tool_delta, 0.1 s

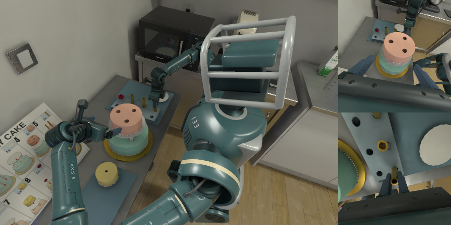R -1 740 748, -1 100 1, 39 0 92, 17. L -188 562 439, 28 64 72, 93 1 -37, 110. Base. Camera 1642, 8 73 68, 99 -10 0

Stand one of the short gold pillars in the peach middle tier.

R500500500500500500483 L500500500 B500500500
